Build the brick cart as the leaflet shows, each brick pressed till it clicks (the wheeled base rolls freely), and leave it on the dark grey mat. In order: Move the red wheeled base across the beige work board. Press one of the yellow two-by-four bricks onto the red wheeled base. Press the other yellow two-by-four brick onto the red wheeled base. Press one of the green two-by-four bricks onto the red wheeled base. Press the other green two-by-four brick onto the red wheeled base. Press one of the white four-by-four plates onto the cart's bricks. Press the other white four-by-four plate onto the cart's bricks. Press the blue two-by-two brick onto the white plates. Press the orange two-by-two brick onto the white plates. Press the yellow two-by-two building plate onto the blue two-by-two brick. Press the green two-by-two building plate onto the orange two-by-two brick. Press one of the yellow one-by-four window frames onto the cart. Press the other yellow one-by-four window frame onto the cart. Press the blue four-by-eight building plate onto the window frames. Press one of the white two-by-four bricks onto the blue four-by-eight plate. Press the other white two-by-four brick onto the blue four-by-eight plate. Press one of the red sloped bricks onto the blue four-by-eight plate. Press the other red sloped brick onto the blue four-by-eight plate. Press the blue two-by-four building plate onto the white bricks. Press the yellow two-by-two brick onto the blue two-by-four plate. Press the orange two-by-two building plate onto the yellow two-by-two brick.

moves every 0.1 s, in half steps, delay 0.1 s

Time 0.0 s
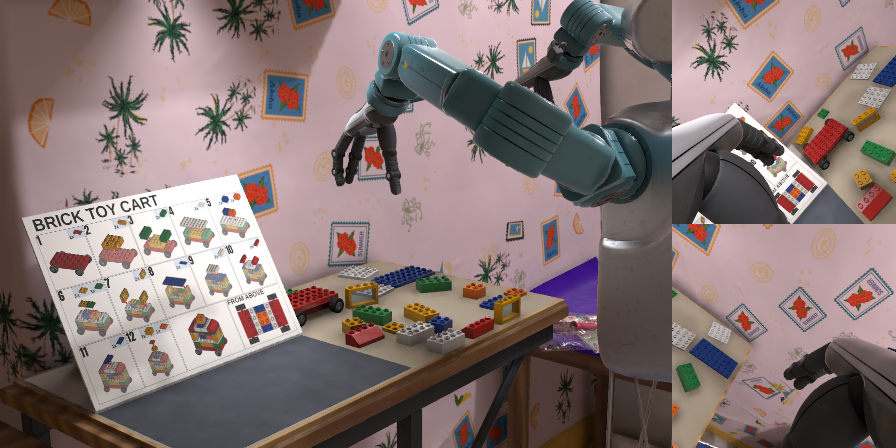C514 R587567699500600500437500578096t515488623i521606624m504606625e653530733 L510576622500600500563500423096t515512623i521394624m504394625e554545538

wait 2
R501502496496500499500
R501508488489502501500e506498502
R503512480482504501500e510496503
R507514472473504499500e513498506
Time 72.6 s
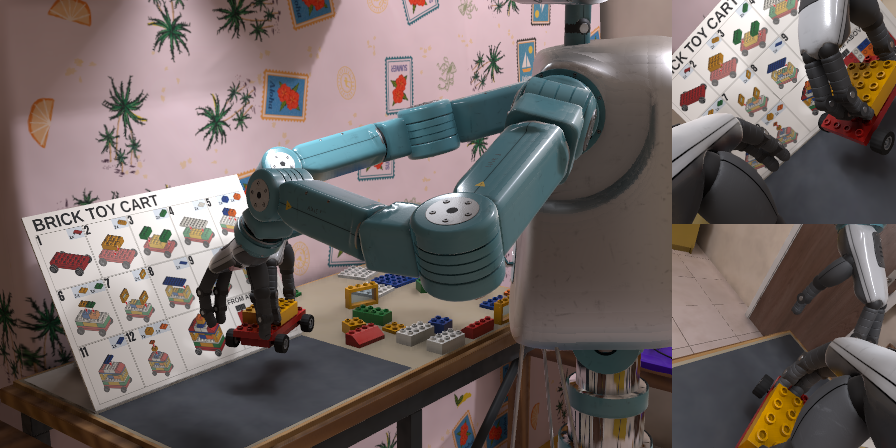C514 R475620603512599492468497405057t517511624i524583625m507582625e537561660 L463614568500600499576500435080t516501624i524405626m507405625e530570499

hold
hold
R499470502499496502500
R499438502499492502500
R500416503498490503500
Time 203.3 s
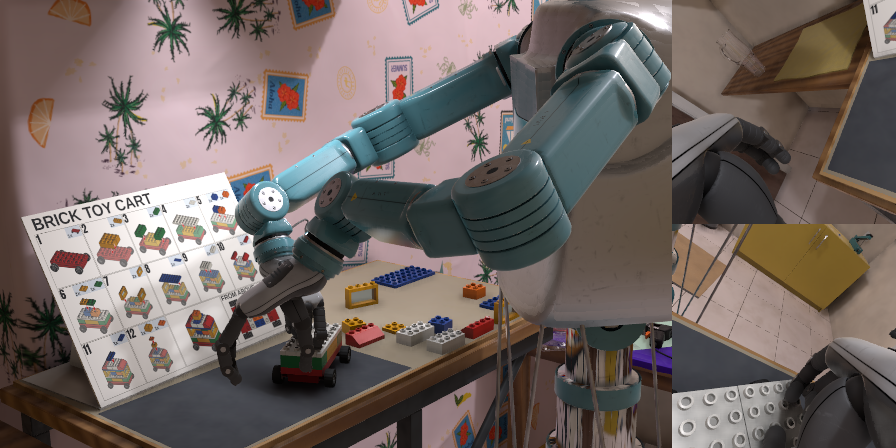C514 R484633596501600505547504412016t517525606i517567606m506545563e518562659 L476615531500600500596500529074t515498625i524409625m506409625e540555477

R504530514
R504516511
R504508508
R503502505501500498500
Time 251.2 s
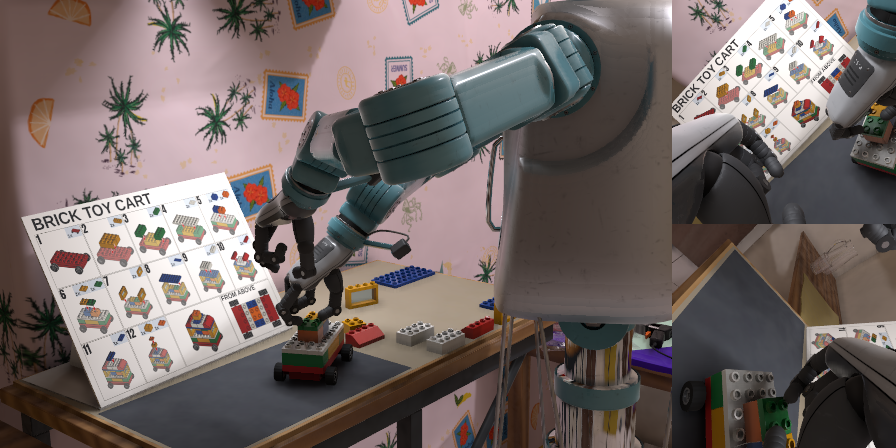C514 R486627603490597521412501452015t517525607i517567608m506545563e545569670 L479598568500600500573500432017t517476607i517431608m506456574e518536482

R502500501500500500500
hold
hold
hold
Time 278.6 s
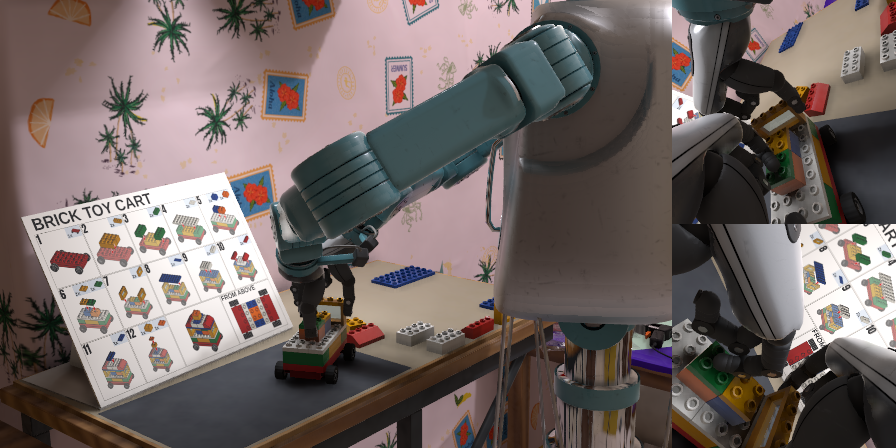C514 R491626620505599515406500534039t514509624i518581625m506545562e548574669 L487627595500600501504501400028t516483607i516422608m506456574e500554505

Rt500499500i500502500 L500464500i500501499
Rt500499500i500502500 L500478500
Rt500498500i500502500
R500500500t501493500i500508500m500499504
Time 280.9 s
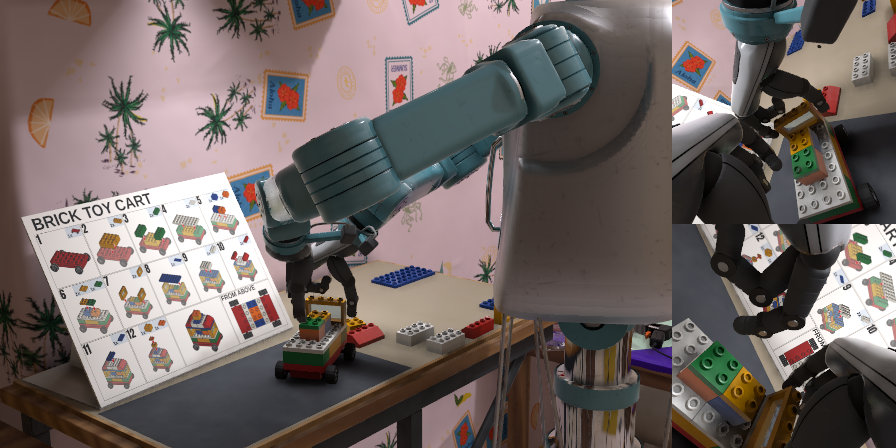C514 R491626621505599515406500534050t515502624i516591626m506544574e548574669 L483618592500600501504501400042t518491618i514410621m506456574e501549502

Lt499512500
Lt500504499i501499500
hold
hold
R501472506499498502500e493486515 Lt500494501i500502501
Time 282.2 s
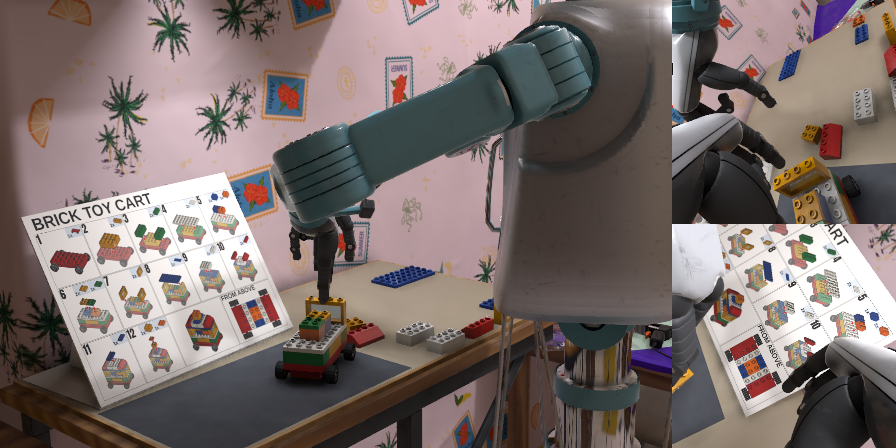C514 R491609647502600509402500521050t515502624i516591626m506544574e556565698 L494612611500600501493501400049t515498625i515411626m506456574e494552516

R495472613494490501500e563464575 L558500601500516500500t500505499i500493499m500500501
R496474612493488502500e565464566 L556522597500518500500
R497474610493488502500 L554542593500518500500
R496476602494490501500 L552552589500516500500i500497500m500500501
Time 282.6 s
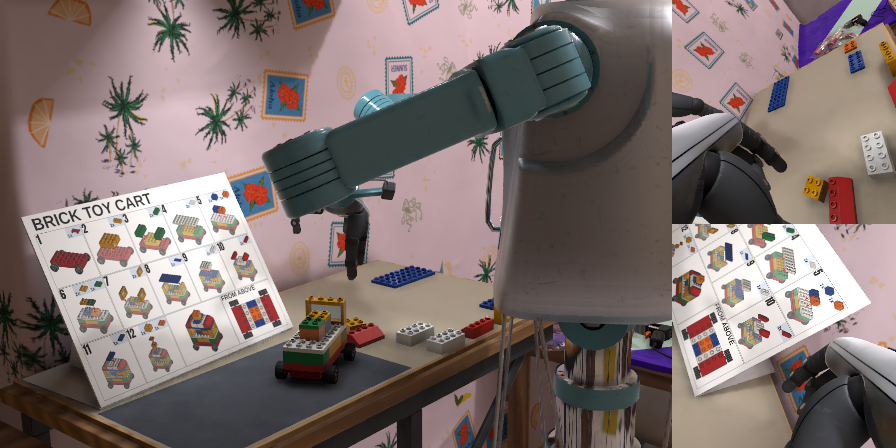C514 R490603671500600505401500513050t515502624i516591626m506544574e569558714 L506612633500600500481500402045t515494625i515412625m506456573e490557538

R496478589496492499500 L550554585500516500500
R497482574496494499500 L545552576502514501500e525524588
R499484560497494500500 L540546569502512501500
R498492534 L533538559502510501500
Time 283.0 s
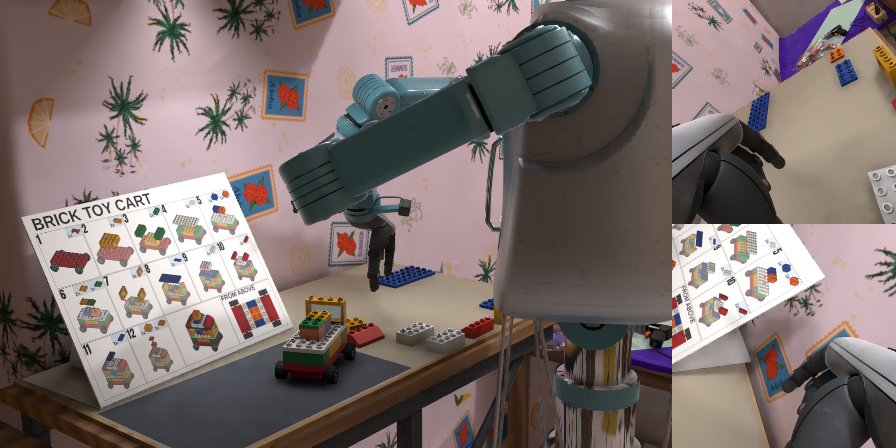C514 R489599690500600501400500506050t515502624i516591626m506544574e579552722 L516623651500600499470500405050t516497624i515409625m506456574e494563559

R500498513 L525532545500508500500
R500500500 L513518526
hold
hold
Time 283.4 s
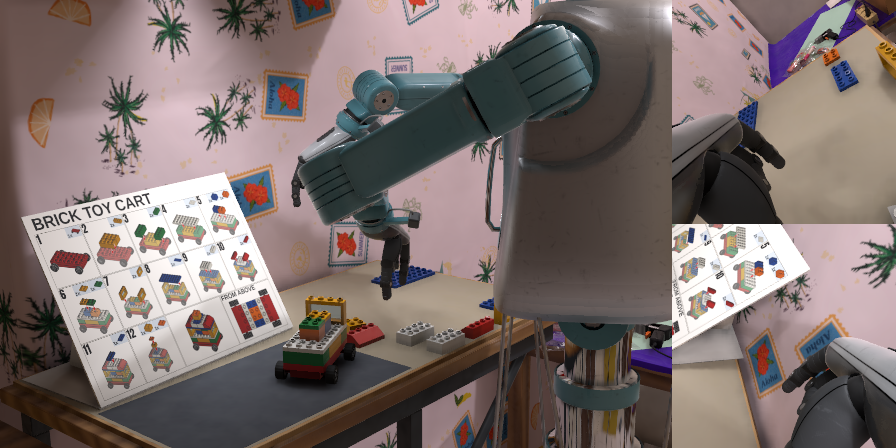C514 R489598694500600500400500505050t515502624i516591626m506544574e580551723 L522630660500600499464499407050t516497624i515409625m506456574e499566570

hold
L500500500
B497500496
B489502483
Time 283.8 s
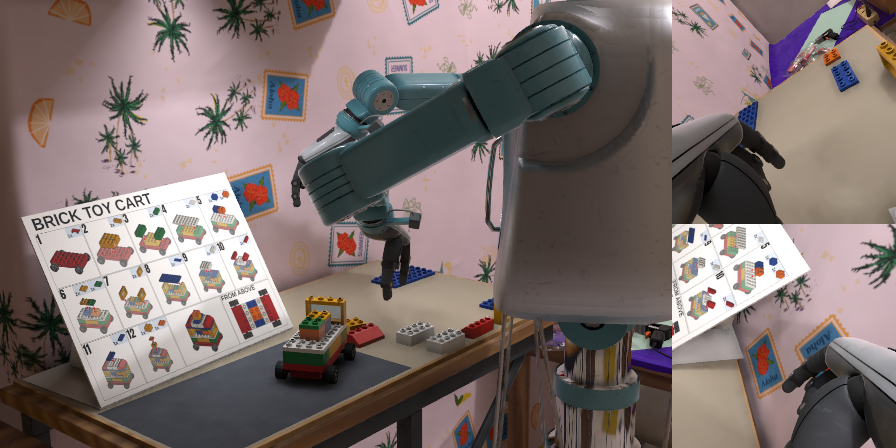C514 R489598694500600500400500505050t515502624i516591626m506544574e580551723 L522630661500600500464500407050t516497624i515409625m506456574e499566570

B479505467
B469507452
B462508441
B459509436
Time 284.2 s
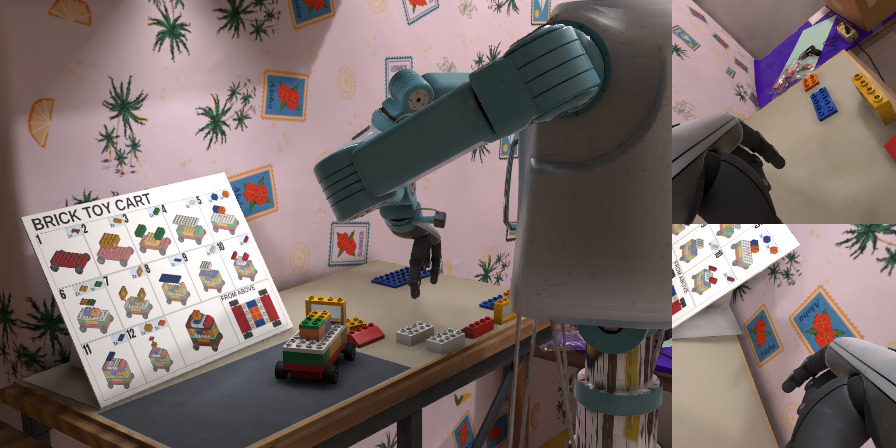C514 R510598699500600500401500516050t515502624i516591626m506544574e599551719 L538630662500600499454500411050t516497624i515409625m506456574e504566574

B460509437
B464508443
B471506455
B481504470
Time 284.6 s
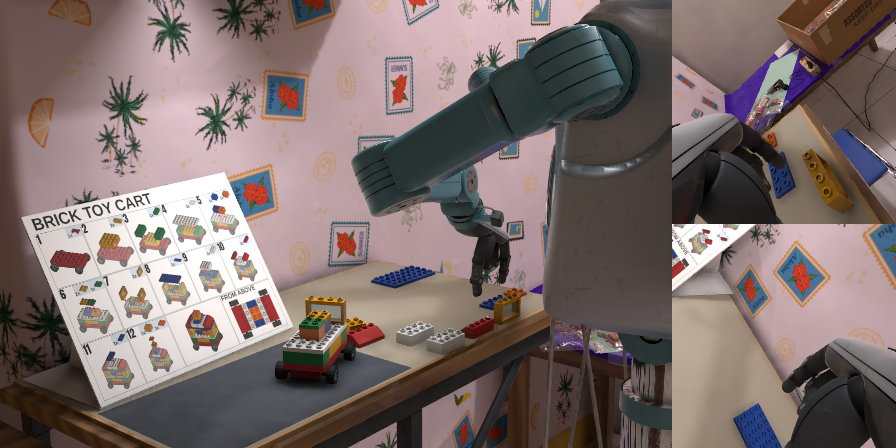C514 R545597702500600501406500534050t515502624i516591626m506544574e637551705 L566629660500600499438499421050t516497624i515409625m506456574e516566580

L496502502501502498500 B492502487
L496502502
hold
hold
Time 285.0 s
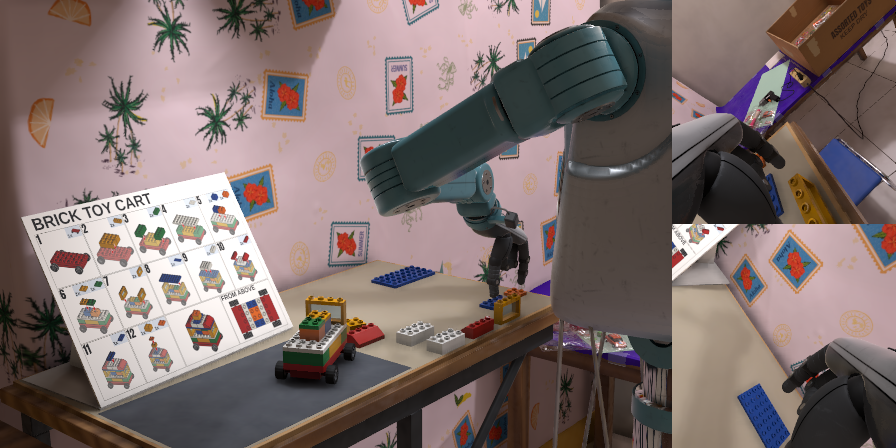C514 R551598702500600500407500538050t515502624i516591626m506544574e647551699 L571630660500600500435500424050t516497624i515409625m506456574e520566581

hold
hold
hold
L498500503
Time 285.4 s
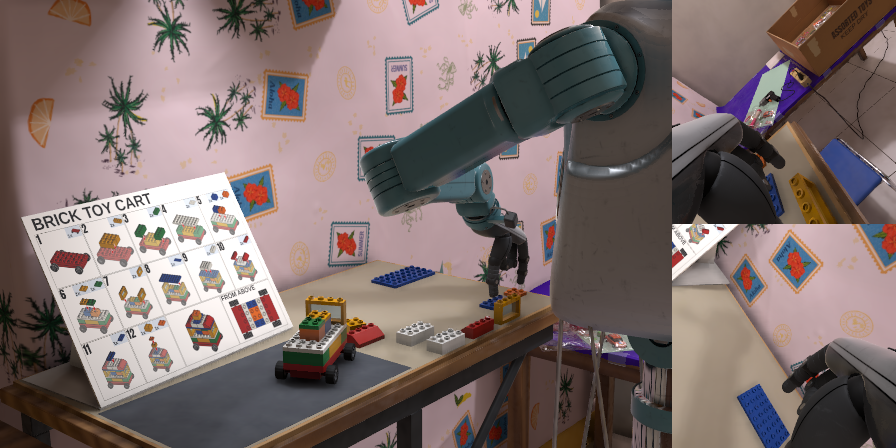C514 R551598702500600500407500538050t515502624i516591626m506544574e647551699 L571630660500600500435500424050t516497624i515409625m506456574e520566581

L498500503
hold
L499500502
hold
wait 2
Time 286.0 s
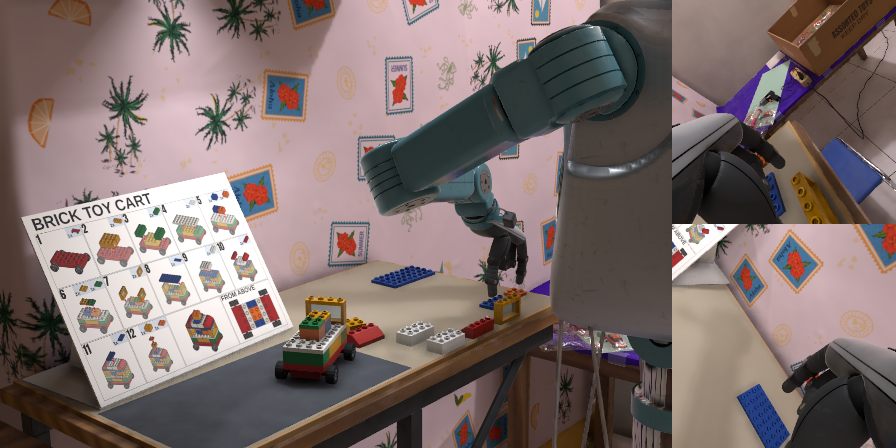C514 R551598702500600500407500538050t515502624i516591626m506544574e647551699 L571630660500600500435500424050t516497624i515409625m506456574e520566582

L502518504
L504536508499502502500
L504542508
L502534504
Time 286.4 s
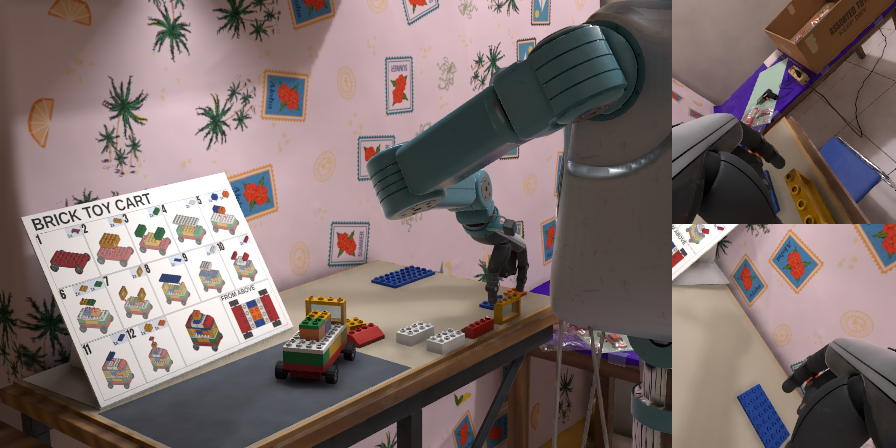C514 R551598702500600500407500538050t515502624i516591626m506544574e647551699 L571634661500600499434499425050t516497624i515409625m506456574e522568583

L500520500
hold
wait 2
Lt500494500i500506500
hold
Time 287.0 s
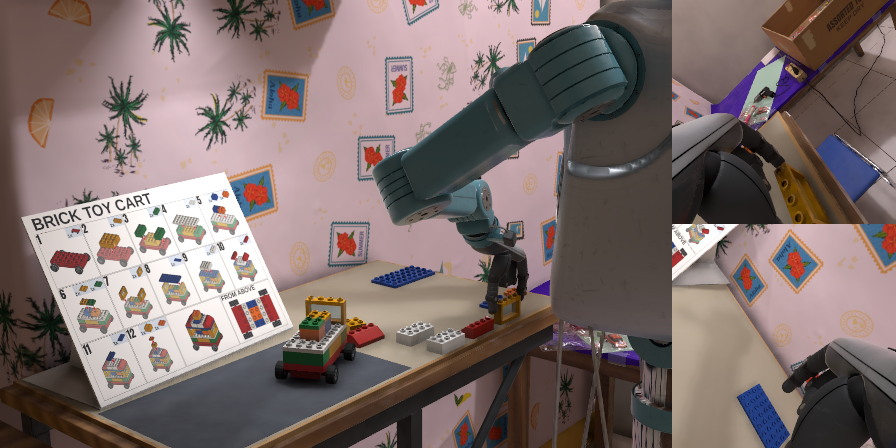C514 R551598702500600500407500538050t515502624i516591626m506544574e647551699 L571638661500600499434499425050t516497624i515409625m506456574e524570583

hold
Lt500495500i500505500
Lt500495500i500505500
Lt500499500i500501500
Lt501486499i501514499m500500498
Lt502472496i503528496m500500497
Lt503461491i504538491
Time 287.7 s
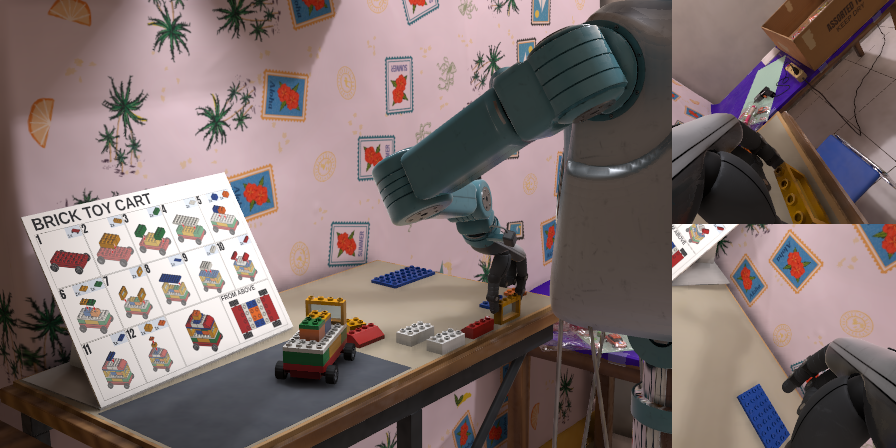C514 R551598702500600500407500538050t515502624i516591626m506544574e647551699 L571638661500600500434499425040t515491624i515416625m506456574e524570583

Lm500500497
Lt503460490i503538489m500500497
Lm500500497
Lm500500497
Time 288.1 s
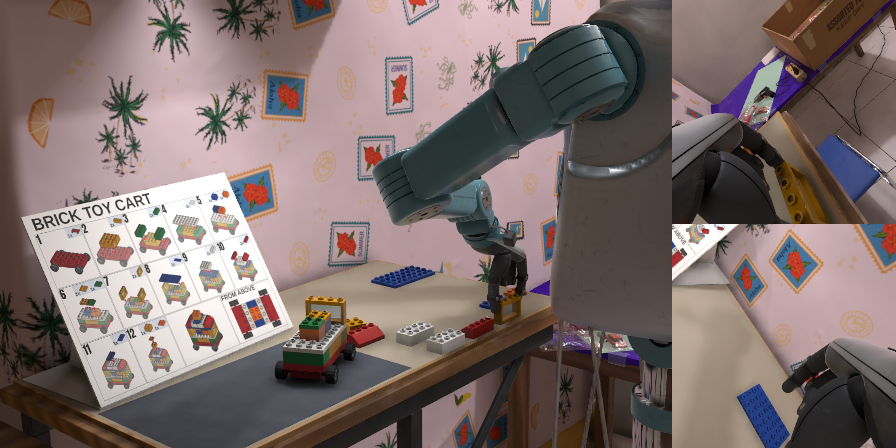C514 R551598702500600500407500538050t515502624i516591626m506544574e647551699 L571638661500600499434499425037t515489624i516417625m506456570e524570583

hold
Lm500500497
L500496500
L500468500m500500497
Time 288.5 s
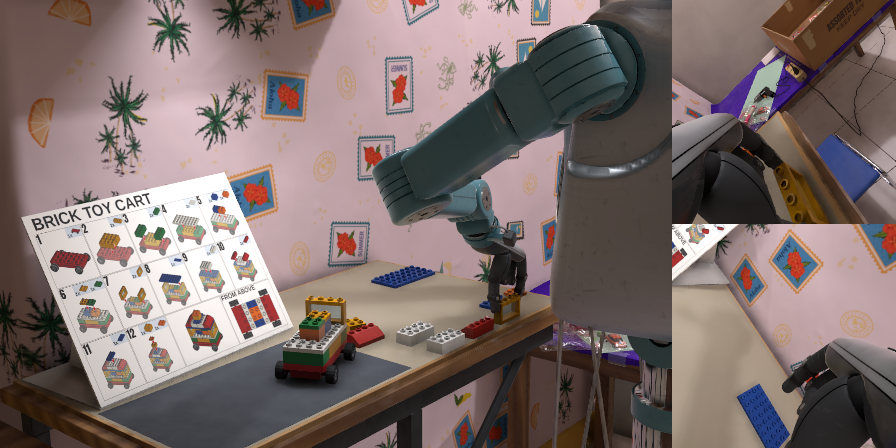C514 R551598702500600500407500538050t515502624i516591626m506544574e647551699 L571638661500600499434499425037t515489624i514417625m506456566e524570583

L500438500
L500428500
L500434500m500499498
L500460500
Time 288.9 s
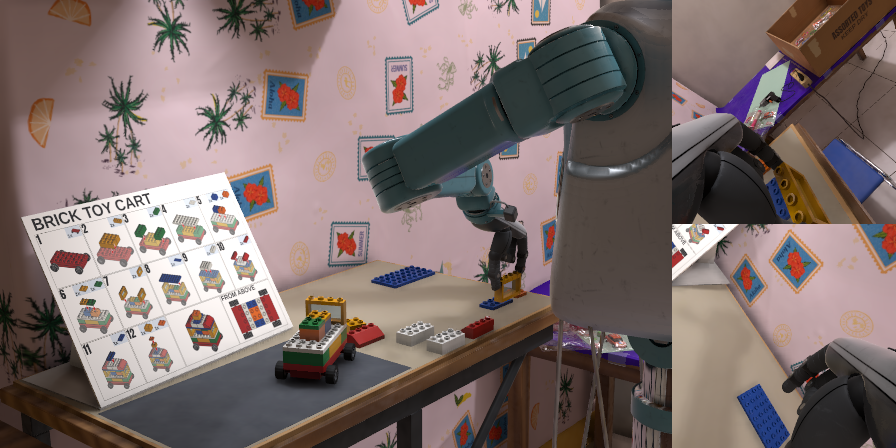C514 R551598702500600500407500538050t515502624i516591626m506544574e647551699 L571626661500600500434500425037t515489624i514417625m506456564e520566583

hold
hold
hold
B503499504
B511498517
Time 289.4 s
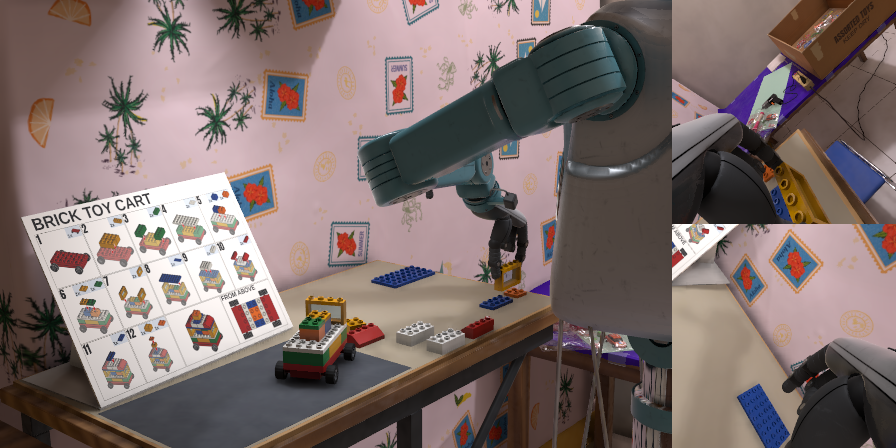C514 R551598702500600500407500538050t515502624i516591626m506544574e647551699 L571622661500600500434499425038t515489624i514417625m506455563e519563583

L499500502 B522497534
B532496549
B539496559
B541496564
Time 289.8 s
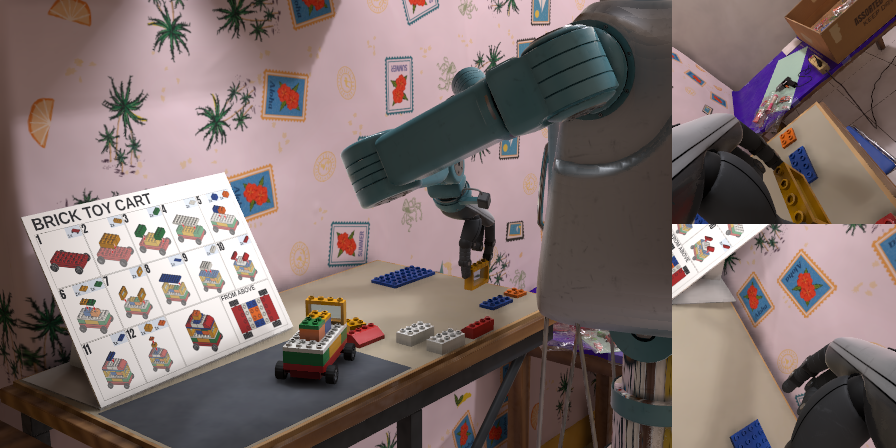C514 R530598702500600500404500527050t515502624i516591626m506544574e629551708 L554622664500600500443499418038t515489624i514417625m506455563e513563581

B540496562
B535496555
B528496543
B517497527
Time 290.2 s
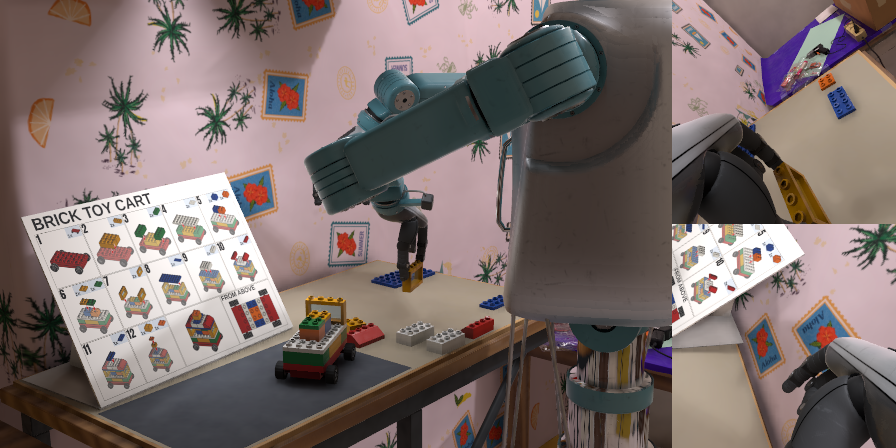C514 R496598696500600500400500509050t515502624i516591626m506544574e592551720 L527623663500600499459500409038t515489624i514417625m506455563e501563573

B506499510
hold
hold
hold
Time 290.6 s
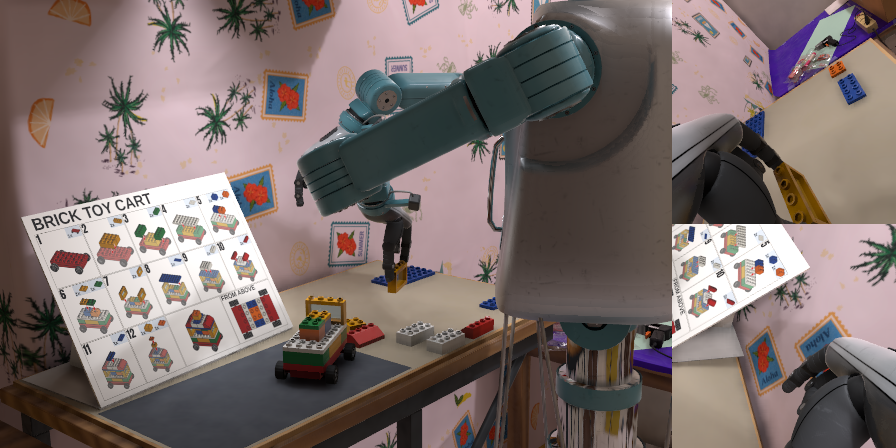C514 R491597694500600501400500506050t515502624i516591626m506544574e582551723 L523622662500600500462500408038t515489624i514417625m506455563e499563571

Lt502461490i505539490
hold
hold
L496472492500488500500
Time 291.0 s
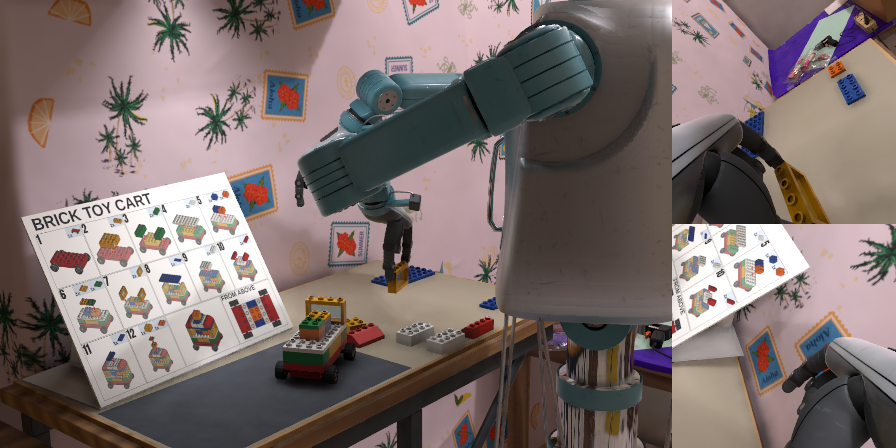C514 R491598694500600500400500506050t515502624i516591626m506544574e582551722 L523622662500600499462499408038t515489624i516417625m506455563e499563571

L489442481500476500500
L477426461500468500500
L469430442500462500500
L466452440500454497500
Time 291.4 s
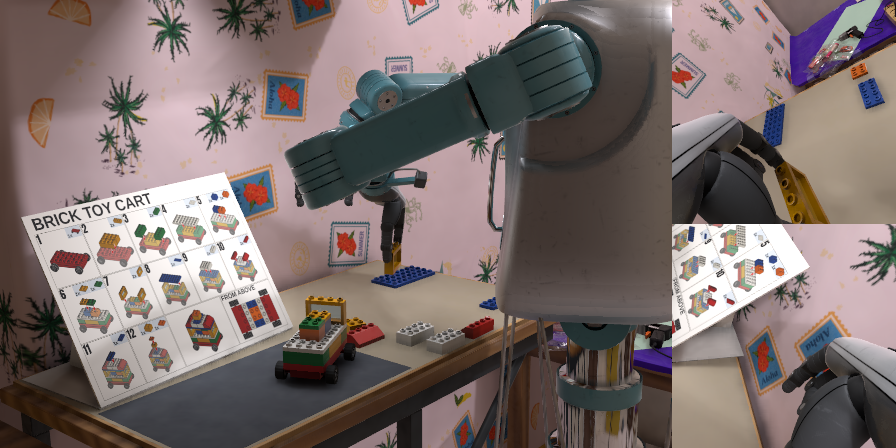C514 R491598695500600500400500506050t515502624i516591626m506544574e582551723 L519611656500600500479500402037t514489624i516417625m506455563e495560566

L468478444500448497500
L464494433498444499500
L453498417498444499500
L447500402498444499500
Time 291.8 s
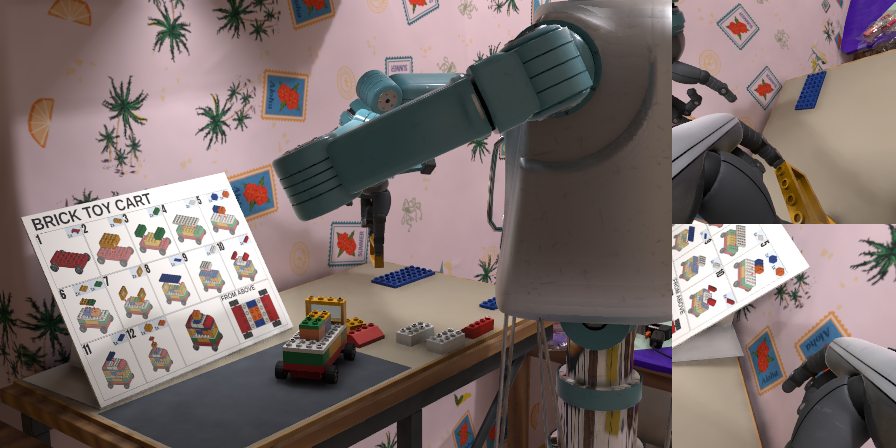C514 R491598695500600500400500506050t515502624i516591626m506544574e582551723 L512606643501600500518500402037t514489624i517417625m506455563e492560552

L444500397500444500500t505461490e506500405
L442500396498444499500e510494406
L442502399498444499500e515494410
L449502406498444499500e518496425
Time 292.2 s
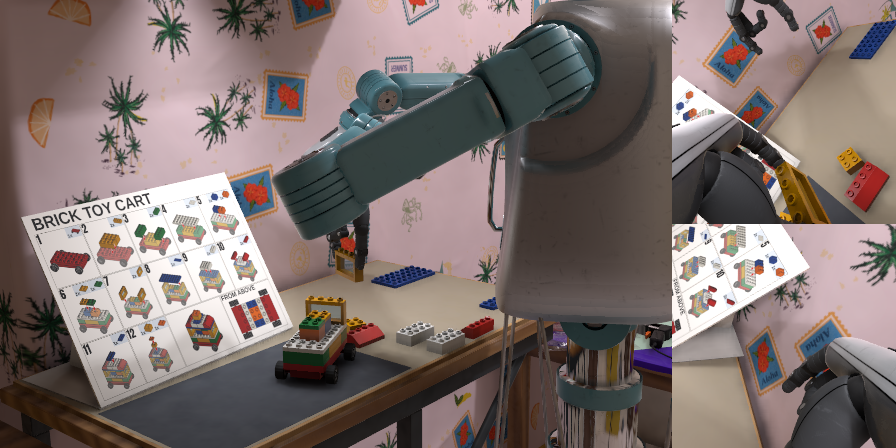C514 R491598694500600500400500506050t515502624i516591626m506544574e582550723 L499606621502600501556499417038t515489624i517417625m506455563e493561531

L454504416498444499500e517496442
L459508429498446499500
L464518439498450499500
L468538444498456499500
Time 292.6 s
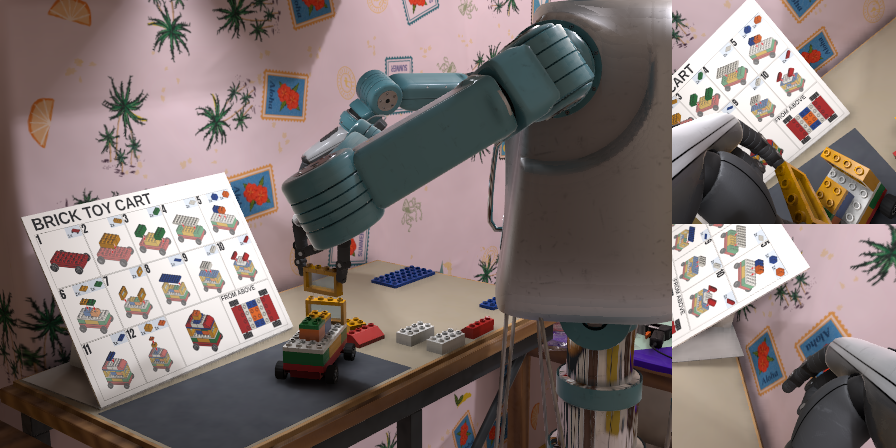C514 R491598694500600500400500506050t515502624i516591626m506544574e582551723 L490607604503600502584499446038t515489624i517417625m506455563e497560518

L472556448498464499500
L478562460499472502500
L486556476499478502500
L495534491
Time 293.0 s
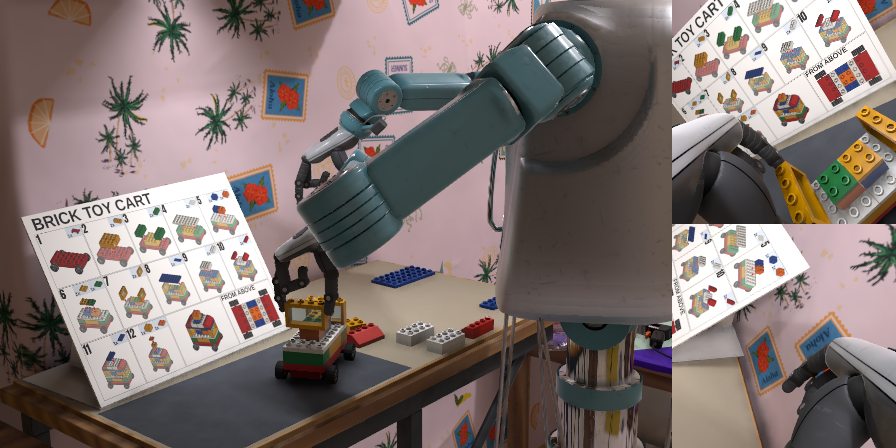C514 R491598694500600500400500506050t515502624i516591626m506544574e582551723 L484618594503600502595498468038t515489624i517417625m506455563e502564512

L500512497500496500500
hold
hold
hold
R502508468500490500500t500502501
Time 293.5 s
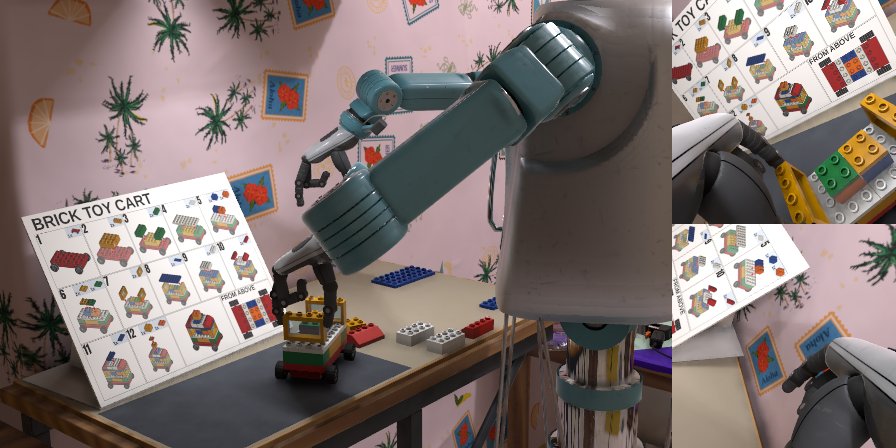C514 R491598694500600500400500506050t515502624i516591626m506544574e582551723 L484621594503600502596498472038t515489624i517417625m506455563e503566512

R506514434500480500500t501509500i500494500m500500499 Lt505461490
R507520404500470500500t500502500i499499500m501500500
R508524389500464500500t501506500i500495500m500500499
R510526381500462500500t500497500i500502500m500500501
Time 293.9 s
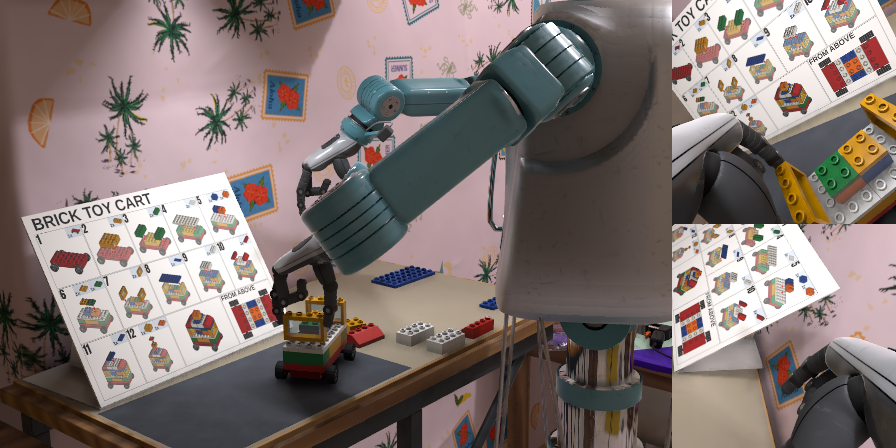C514 R492600682500600501400500493043t515507625i516588626m506544574e579553721 L484621594502600502596498472038t517489624i516417625m506455563e503566512

R511526376500462500500
R509526375498462499500e453520463
R511528373498460499500e449518458
R511526376500460500500e449520452
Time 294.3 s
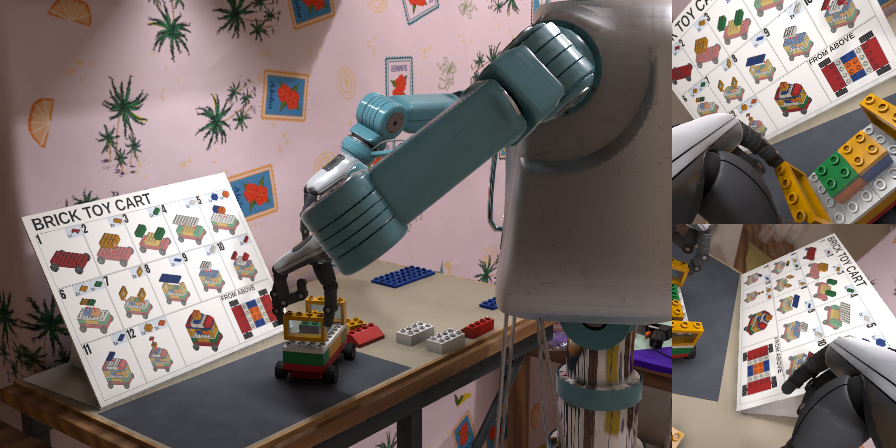C514 R494606656500600500406500465046t515505625i515589626m506544575e571558714 L484621594502600502596498471038t517489625i516417625m506455563e503566512

R510526378500462500500e451522446
R508524389498466499500e454518446
R508522402497468500500
R507526427499472502500
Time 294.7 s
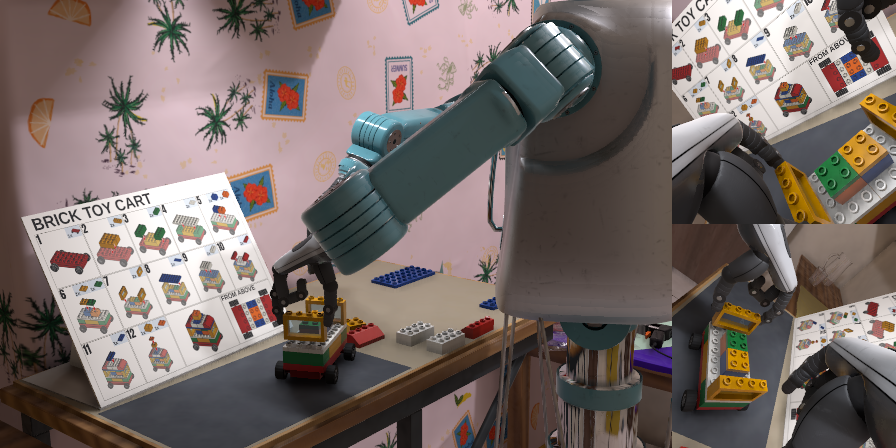C514 R496611631500600500419501441047t515505625i515589626m506544575e560562702 L484621594502600502596498471038t517489625i516417625m506455563e503566512

R504530450500478500500
R503534474500488500500
R502536491
R500530500
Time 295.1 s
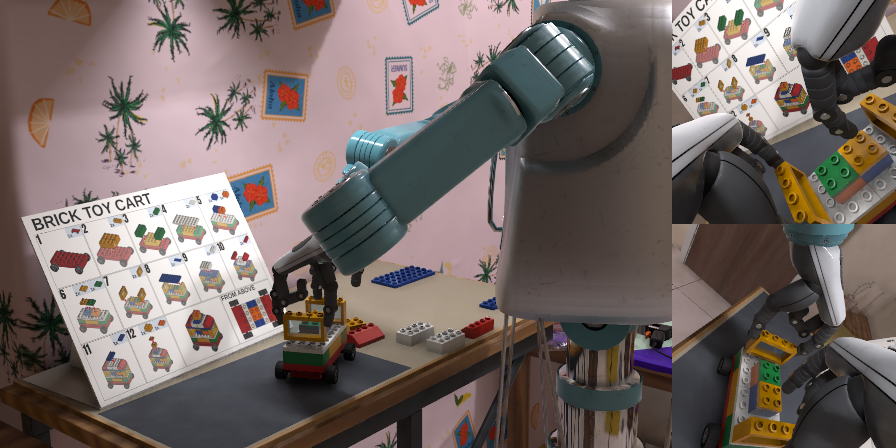C514 R497617619500600500430500429047t515505625i515589626m506544575e555565695 L484621594502600502596498471038t517489625i516417625m506455563e503566512

R499522502
R500512500
hold
hold
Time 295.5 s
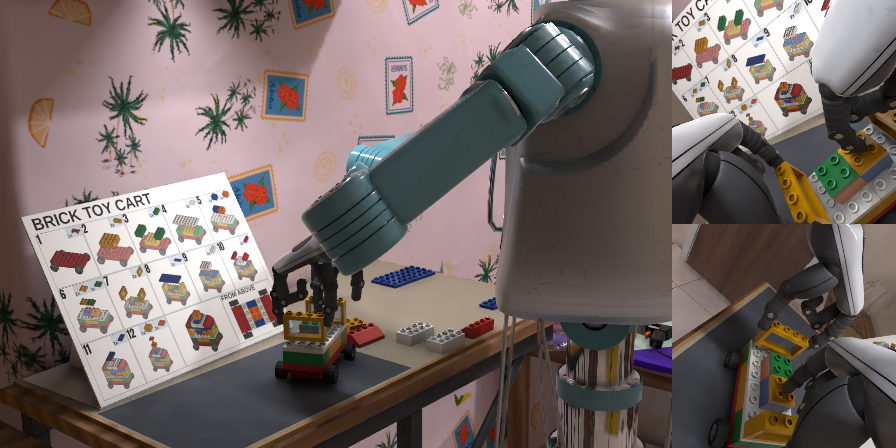C514 R497622619500600500430500429047t515505625i515589626m506544575e556568694 L484621594502600502596498471038t517489625i516417625m506455563e503566512

hold
R499502502
R500506500
hold
